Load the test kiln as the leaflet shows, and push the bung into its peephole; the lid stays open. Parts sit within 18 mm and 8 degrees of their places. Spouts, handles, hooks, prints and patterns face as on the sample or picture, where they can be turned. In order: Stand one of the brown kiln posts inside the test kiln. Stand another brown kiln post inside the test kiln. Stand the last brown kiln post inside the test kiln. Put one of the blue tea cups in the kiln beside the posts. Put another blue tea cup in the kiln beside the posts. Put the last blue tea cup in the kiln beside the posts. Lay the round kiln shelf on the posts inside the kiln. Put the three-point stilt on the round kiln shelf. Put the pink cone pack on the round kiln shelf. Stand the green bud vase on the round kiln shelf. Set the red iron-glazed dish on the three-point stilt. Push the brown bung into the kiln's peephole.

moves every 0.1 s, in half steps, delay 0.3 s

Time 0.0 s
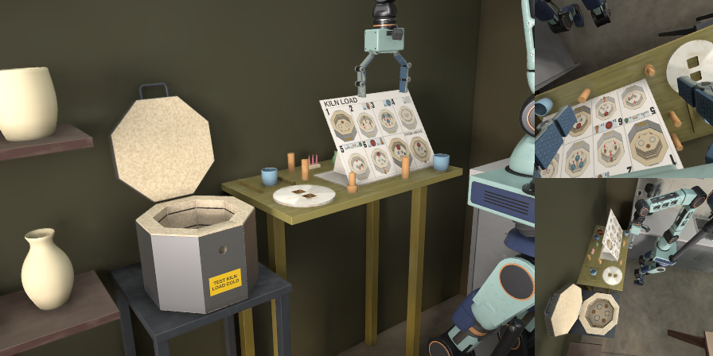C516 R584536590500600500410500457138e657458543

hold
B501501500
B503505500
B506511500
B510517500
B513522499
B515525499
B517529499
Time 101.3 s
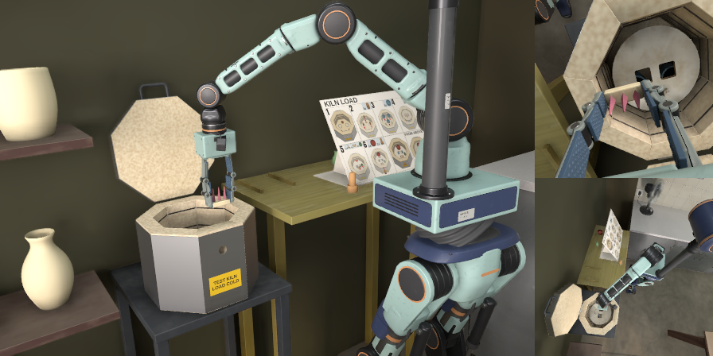C516 R463596552499600505415502447052e542487538

R490526478
R497514495
hold
R500500500
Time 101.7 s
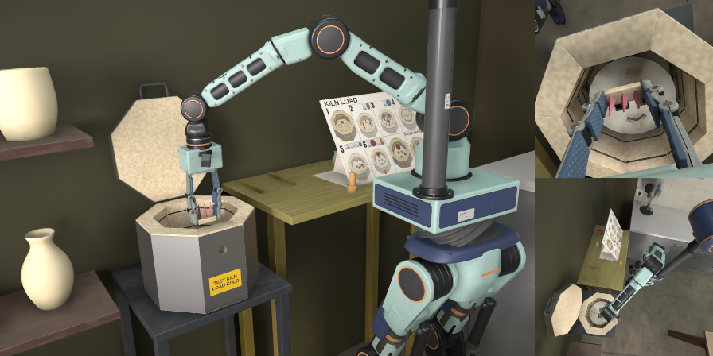C516 R456602538499600505416502446052e536495531

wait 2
R502508501
R502520501
R502534501
R502546501
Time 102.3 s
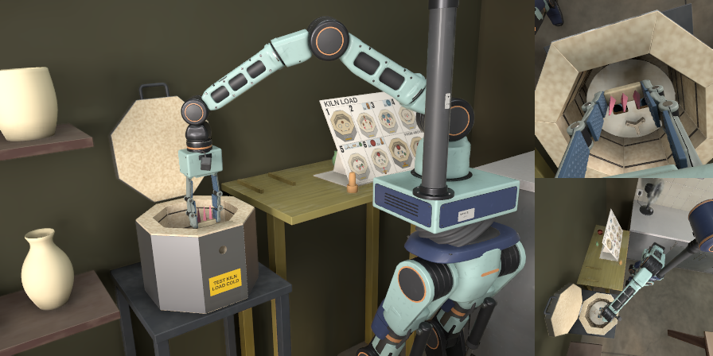C516 R455603537498600505416501446052e536496530

R500550500502500501500
R500544500
R500536500
R500530500
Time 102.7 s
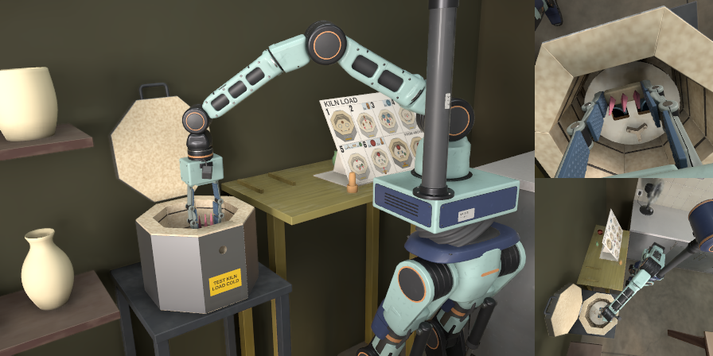C516 R456610538499600505416501446052e534499530

R500522500
R500514500500500500511
hold
hold
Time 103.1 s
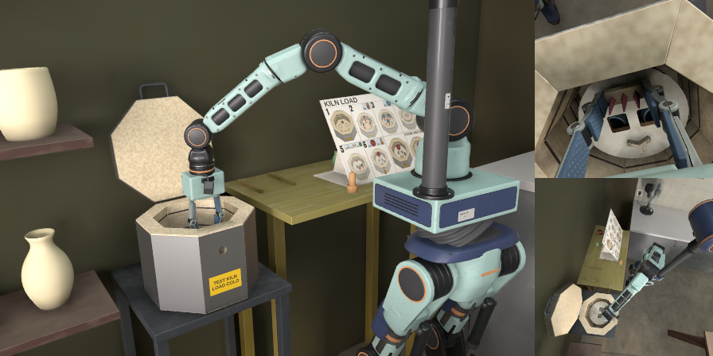C516 R456618538498600505416501446052e532503530

R500500500
hold
hold
R500486500
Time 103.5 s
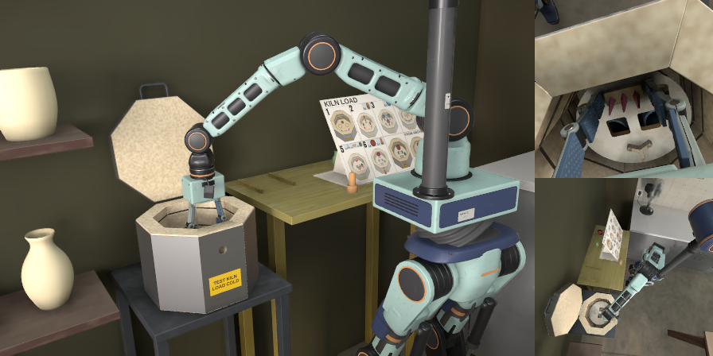C516 R456620538498600505416501446064e531504530

R500470500
R500442500
R502418501500496500500
R503400505500492500500
R508394512500490497500
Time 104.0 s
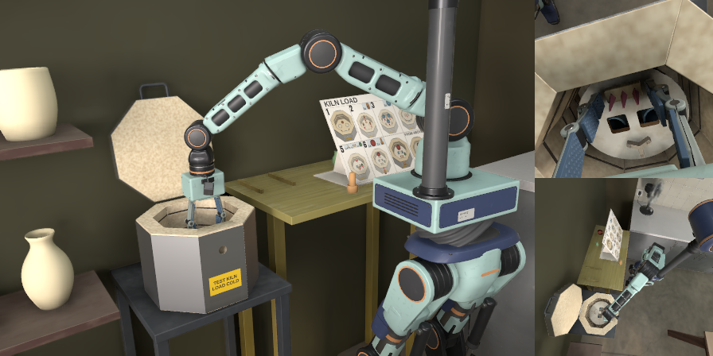C516 R455617538498600505416501446064e532502530

R513394522500486497500
R520400532498484499500e538452514
R529408546498484499500e541452519
R539418559501482498500
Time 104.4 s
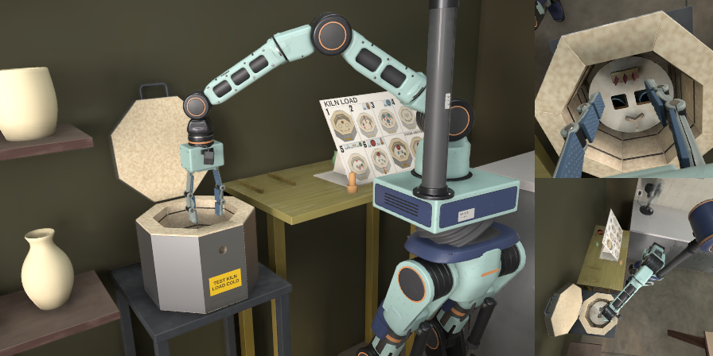C516 R457597539498600505418501442064e538492532

R547438571500480497500
R553452584500480497500
R556472589500480497500
R556484592501478498500
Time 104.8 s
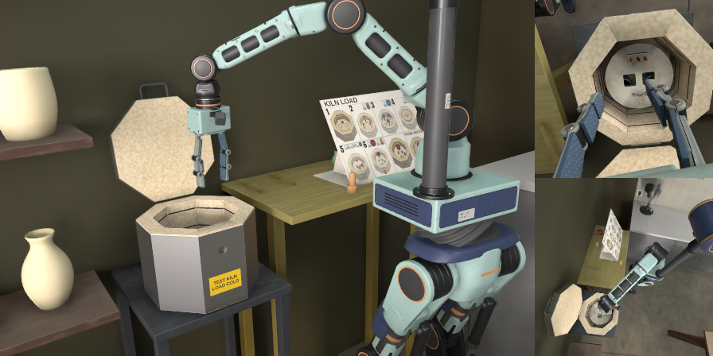C516 R463576548498600504426501432064e548481536

R558492593501478498500
R559498592500478497500
R559500594500476497500
R558500593498476499500
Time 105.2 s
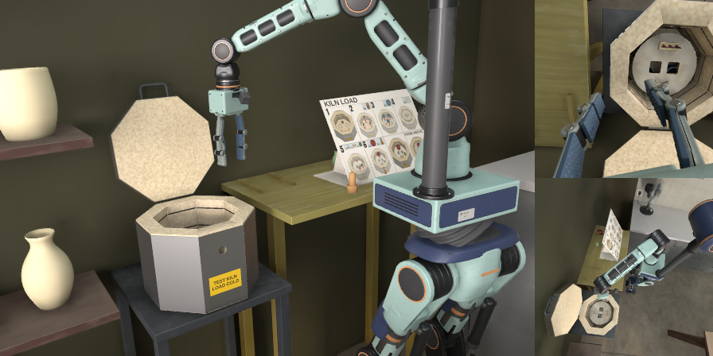C516 R475569567498600504438502421064e558473545

R559500594500476500500
R560500593501476498500
R559498592501476498500
R559500592500476497500
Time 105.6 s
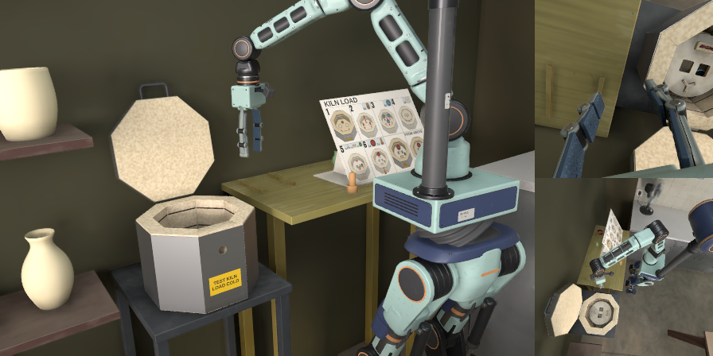C516 R488569588498600502453501412064e565470553

R562500594500476497500
R563500593501476498500
R563500590501476498500e511504527
R564500588501476498492
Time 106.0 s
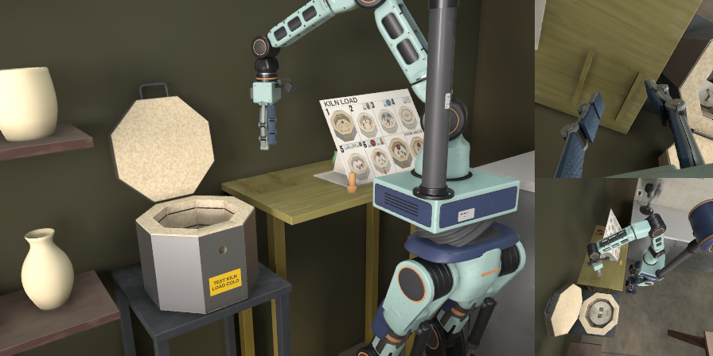C516 R501569608499600502470501405064e570468560

R566500589501478498500
R566498589501478498500
R569498589501478498500
R568500584498480499500
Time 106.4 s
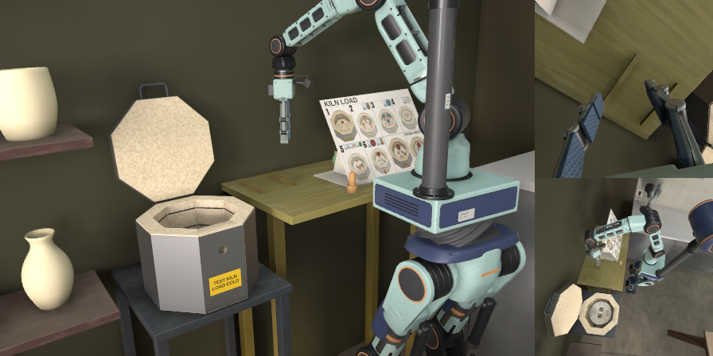C516 R515569628499600501488501401063e573469567

R574500580498482499500
R578500579501484498500
R583502572501484498500
R587506568501486498500
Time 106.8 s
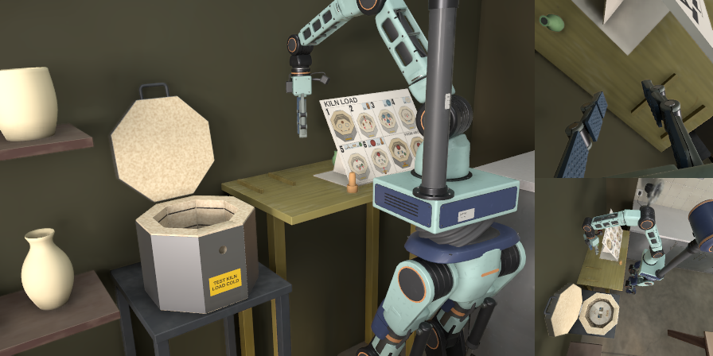C516 R530568647500600500504500400056e576471577

R586522565501488498500
R577540557503490500500
R556562542
R538572527500498500500e497524531
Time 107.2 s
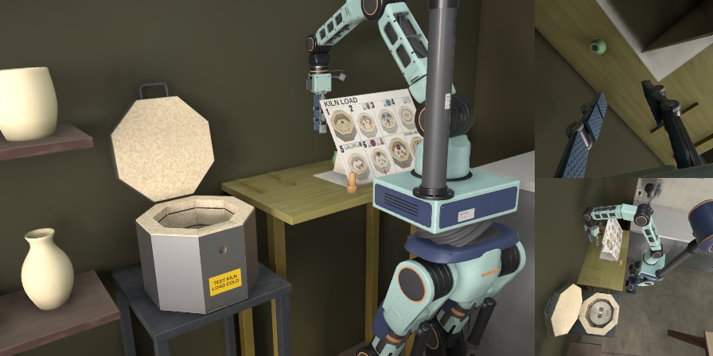C516 R548569663500600500516500401056e581474586

R518562513
R505540504
R500516500
hold
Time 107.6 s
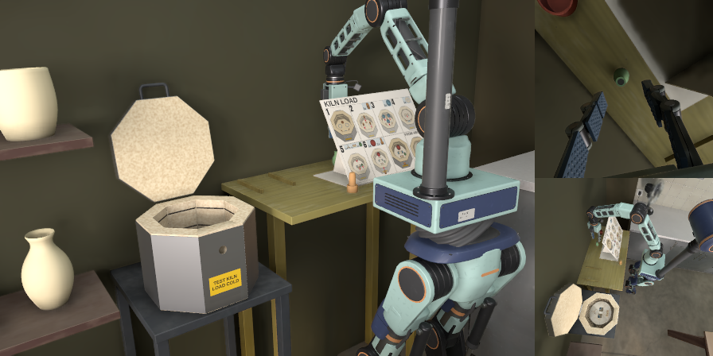C516 R561581672500600500521500402056e584479594

R498500499
hold
R500502500
R500510500
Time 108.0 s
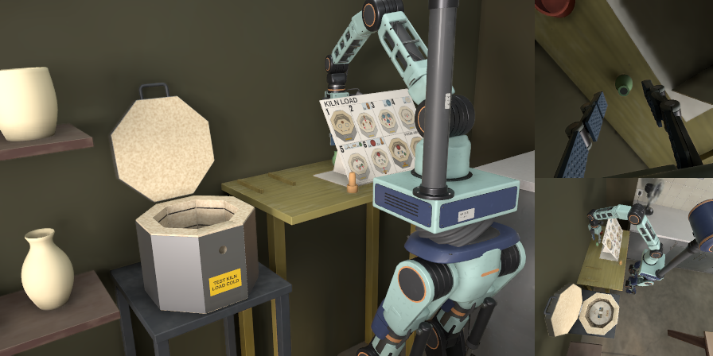C516 R562586673500600500521500402056e583481596

R499522502
R497534500
R497540500
R500542500
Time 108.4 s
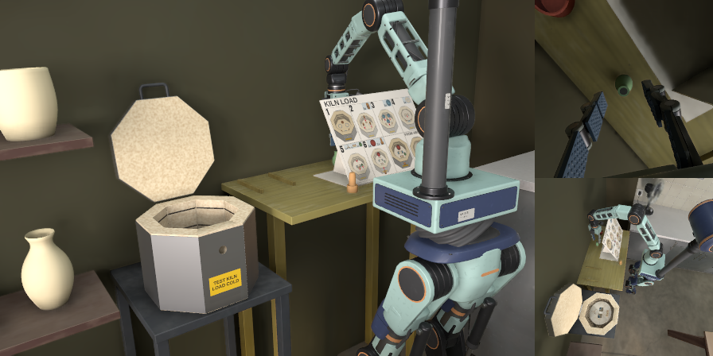C516 R562587673500600500521500402056e583481596

R500540500
R500532500
R500524500500500500460
R500514500500500500460
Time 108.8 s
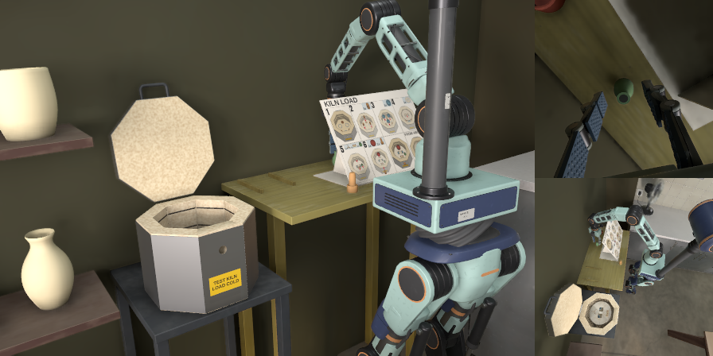C516 R562595673501600500521500402056e582484599

R500508500500500500460
R500502500500500500460
R500500500500500500467
hold
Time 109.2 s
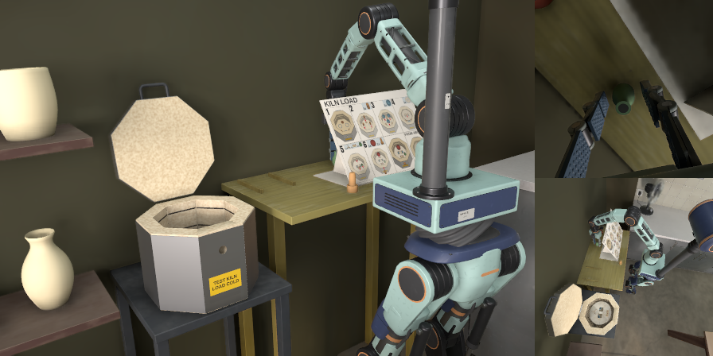C516 R562601673501600500521500402046e581486601

hold
hold
hold
R500486500
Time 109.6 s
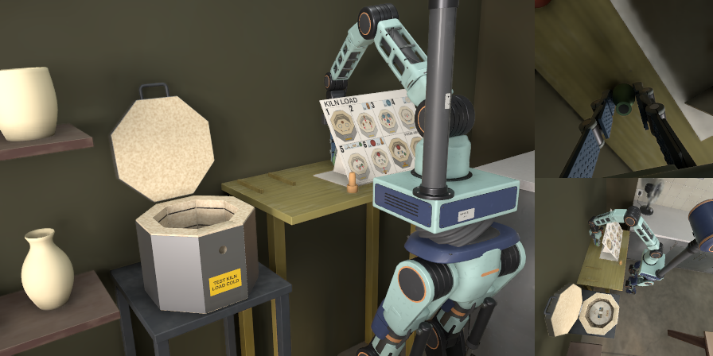C516 R562601673501600500521500402030e581486601

R500470500
R498442499
R492422494
R473412480500502500500
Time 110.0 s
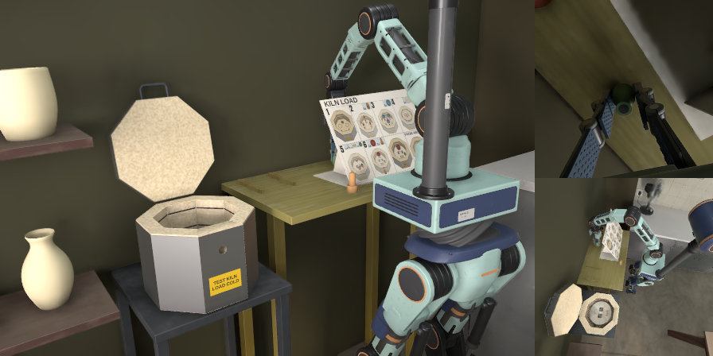C516 R562600673501600500521500402030e581486600

R453416463
R435434450
R424456441
R415472436498502499500
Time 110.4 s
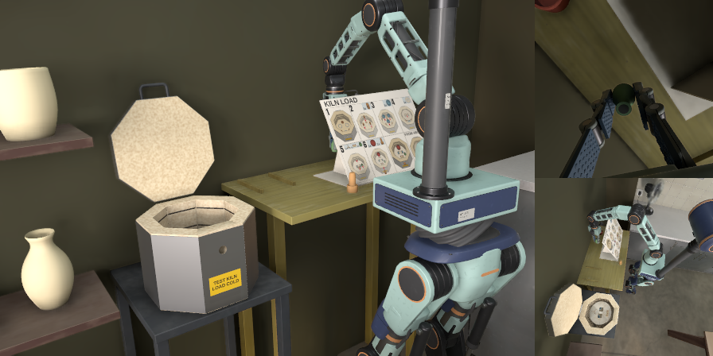C516 R559585671500600501521501402030e583480594

R414482435e470490461
R414492435500502500500
R412498434
R415500433499502502500
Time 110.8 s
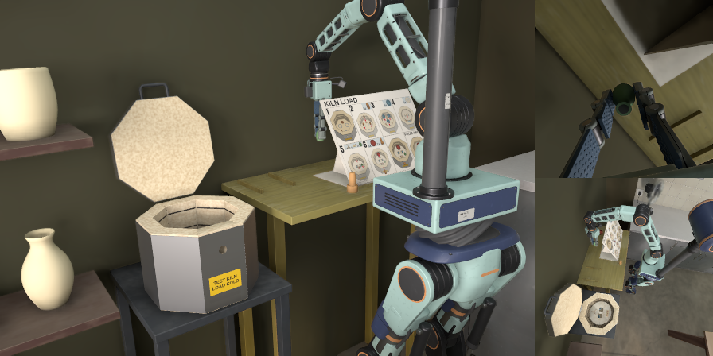C516 R543574659501600501520501402030e579474585

R416500432499502502500
R420500427499502502500
R421500423
R424500420500502500500
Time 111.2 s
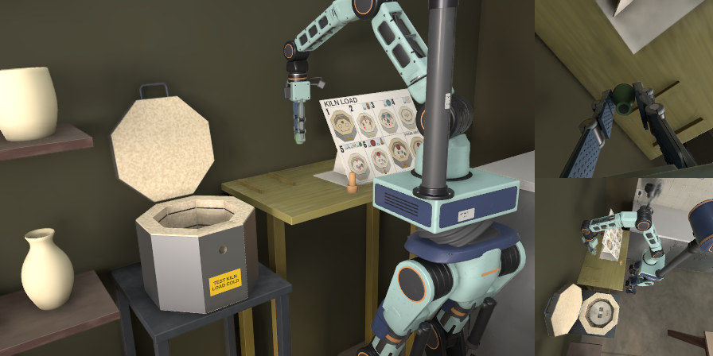C516 R524573644501600501518501402030e573474578

R428500418
R432500414499502502500
R434500411499502502500
R440500410
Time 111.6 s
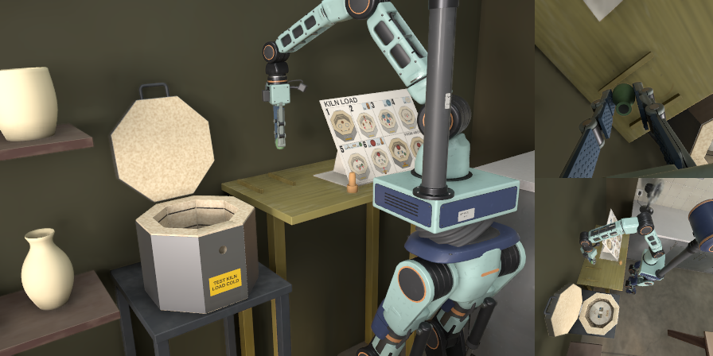C516 R507573628501600501517501401030e567474572

R444500408500502500500e477502459
R449500405
R451500403499502502500
R453502403499502502500
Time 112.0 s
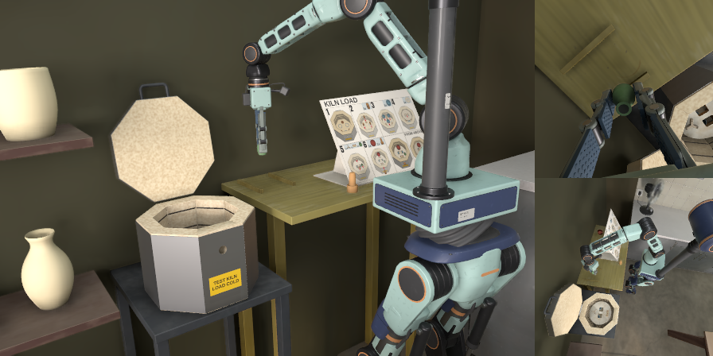C516 R492573609501600501515501401030e562474565

R456502400
R457508399500502500500
R459514400
R459528403
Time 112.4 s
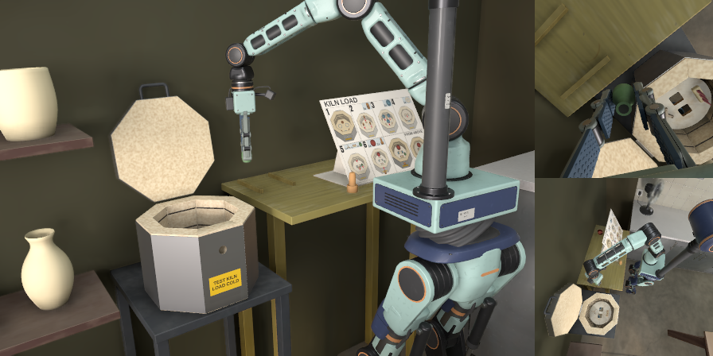C516 R481573588500600501514501401030e558475556

R461540410
R468560420
R473576433
R481584455
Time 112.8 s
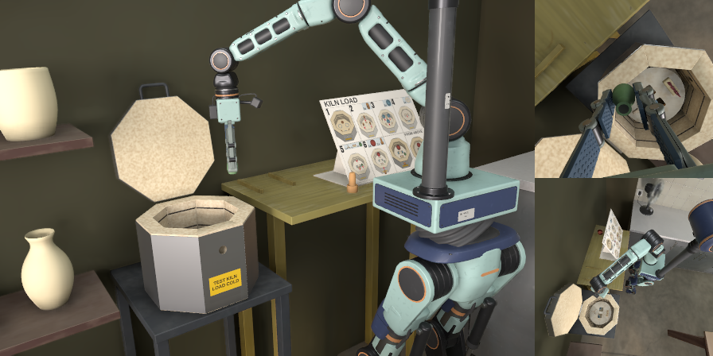C516 R472577566500600501513501401030e553478549

R488582474
R496562489
R500538497
R502516501
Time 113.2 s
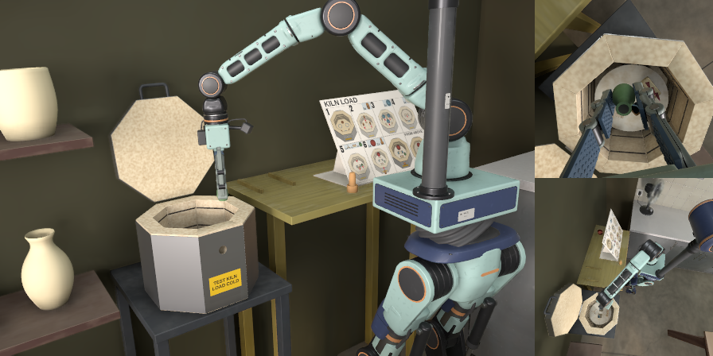C516 R466592552501600501513501401030e544485544

hold
R500500500
hold
hold
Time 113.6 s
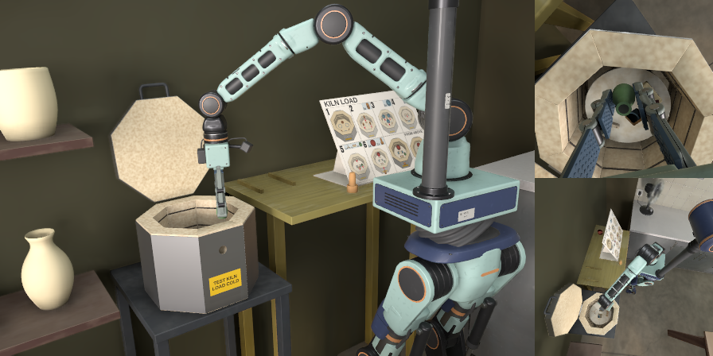C516 R465602550500600501513501401030e541488544

R500508500
R502518501
R502534501500502500500
R500544500
R500548500e484522494
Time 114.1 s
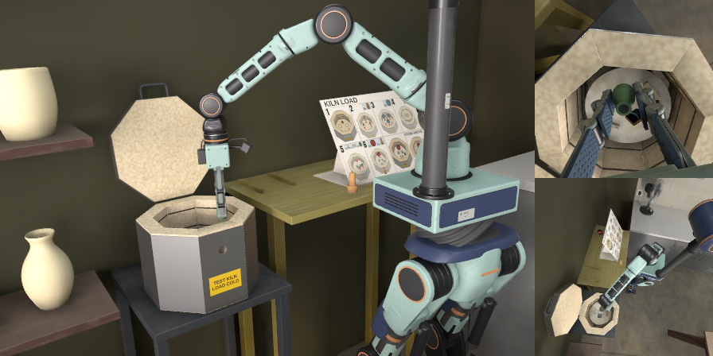C516 R465602550500600501513501401030e541489544

R500544500e484522494
R500538500
R500530500
R500520500
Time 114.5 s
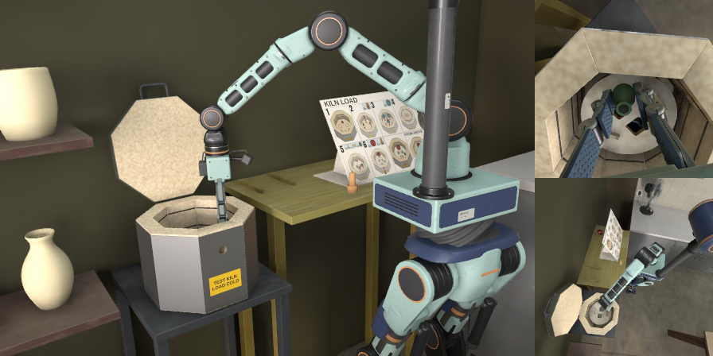C516 R465611550500600501512501401030e538493543

R500514500500500500510
hold
hold
hold
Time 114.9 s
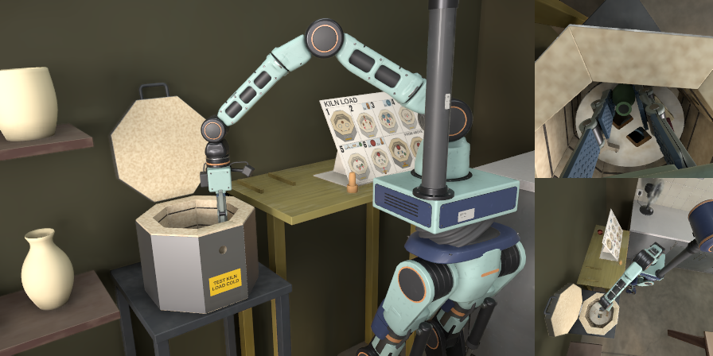C516 R465618550500600501512501401030e535496543

hold
hold
R500488500
R500470500
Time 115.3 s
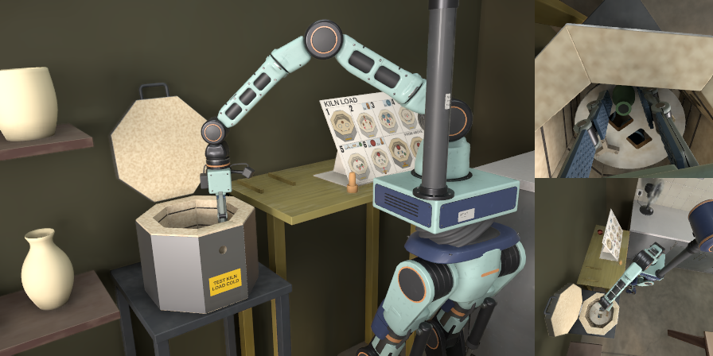C516 R465619551500600501512501401040e535497543

R500444500500502500500
R502424501500504500500
R503406505500508500500
R508398512498514499500
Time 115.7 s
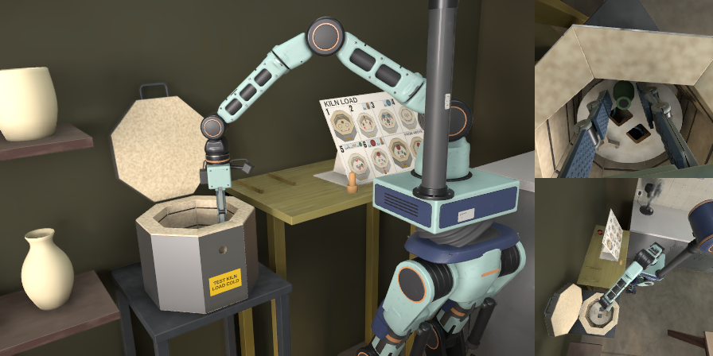C516 R465614550500600501512501401040e536495543

R515396523498516499500
R521404534500518500500
R528414547500518500500
R536422559501520498500
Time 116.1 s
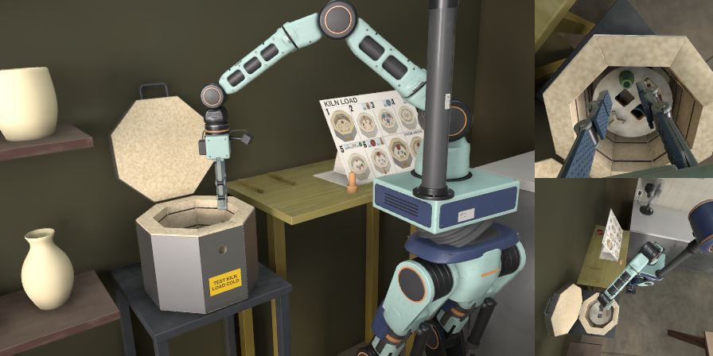C516 R467593552500600501504501400040e544486543

R546440573500522497500
R551456582498522499500
R553472589500524500500e534478518
R554486588501524498500e527484515
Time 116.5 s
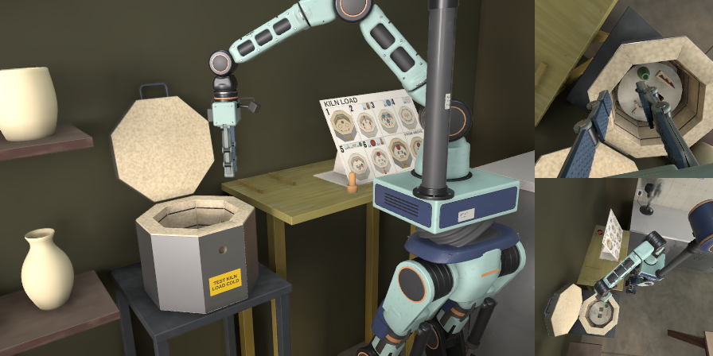C516 R474575563500600501490501401040e554477546

R557494590501526498500e524486521
R558498593500526500500e522490524
R558500593500526500500
R555500590501526498500
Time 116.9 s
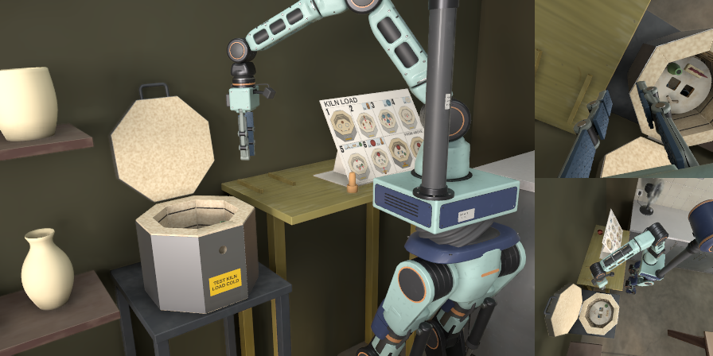C516 R486570582500600501472501404040e562471550

R556500592501528498500
R559500592500528500500
R560500590500530500500
R561500586501528498500
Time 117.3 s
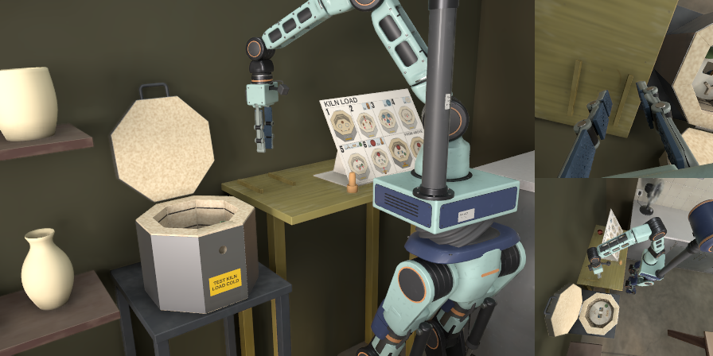C516 R498570602500600500453500412040e566470556

R563500587501528498500
R564500585500528500500
R567500582500528500500
R568500581501528498540
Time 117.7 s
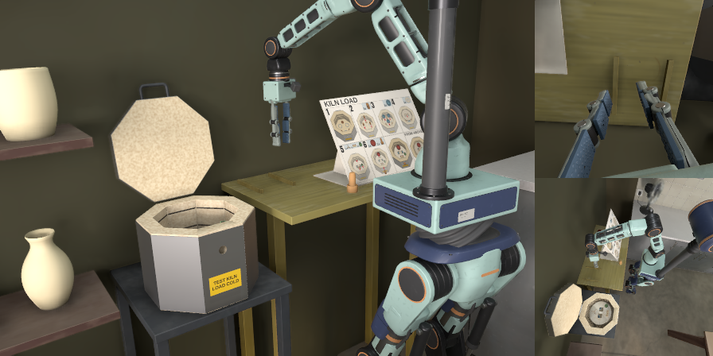C516 R512570622500600500435500424040e569470562

R569500582501528498540
R570500578500528500540
R575500579500528500534e504512532
R577500576501526498500
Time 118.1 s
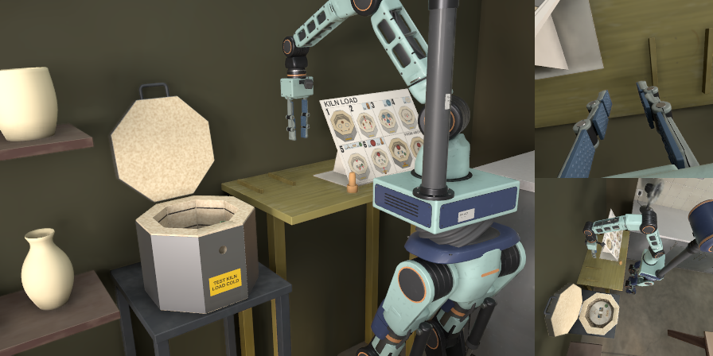C516 R526570640500600500420500440045e571471569

R579500574503526500500
R581500571502526501500
R585500569500524500500
R584500565501522498500
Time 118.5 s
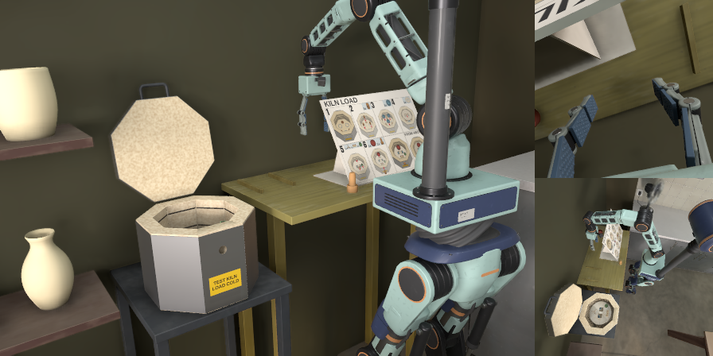C516 R543569656500600500410500457084e572474577

R585500564501522498500
R586500562500520500500
R589502562500520500500
R587502561503518500500
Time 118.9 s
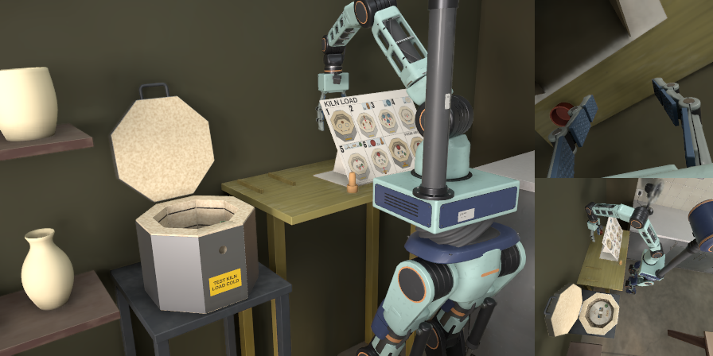C516 R561569671500600500403500474084e576477586

R587506561503516500500
R582518558500514500500e524540552
R574544552500512500500
R560568543501508498500
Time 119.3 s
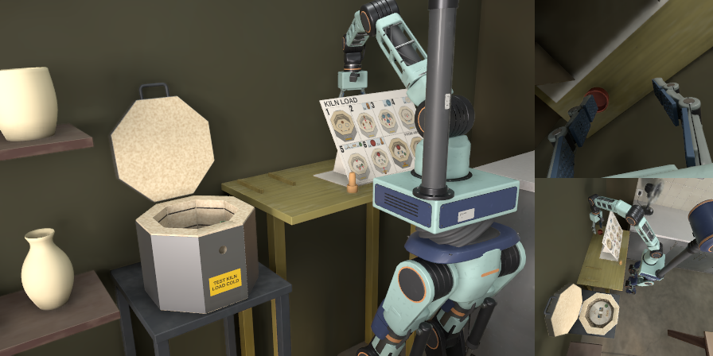C516 R580569684500600500401500488084e582483597

R539580528
R521580515
R508560506
R503536503
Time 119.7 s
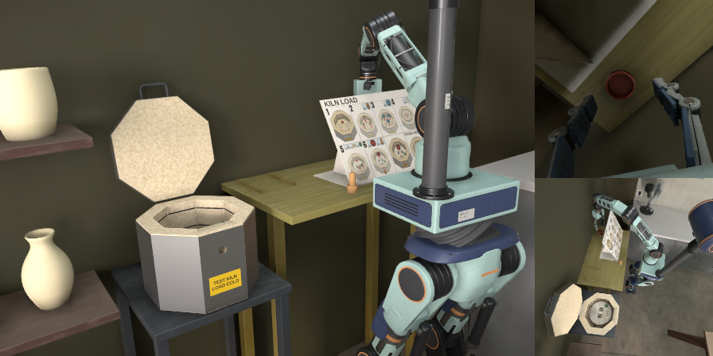C516 R596580695501600499400501496084e587492609

R500518500
hold
hold
hold
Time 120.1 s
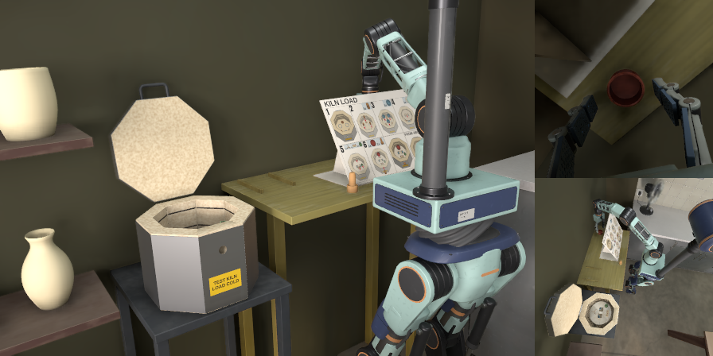C516 R597592696501600500400501496084e588497613

R499508502
R497516503
R497526503
R499532502
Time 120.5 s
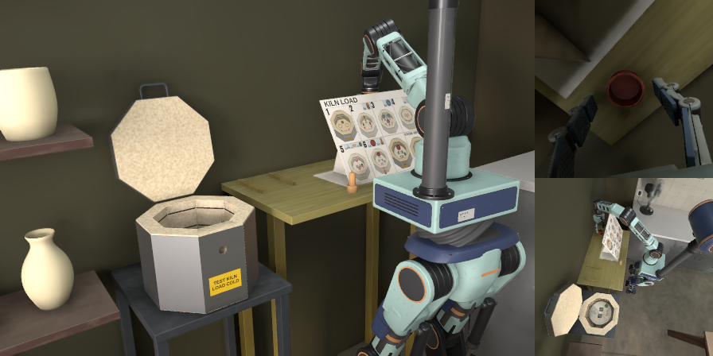C516 R597592696501600500400501496084e587498613

R500530500
R500522500500500500460
R500512500502500501460
R500506500502500501460
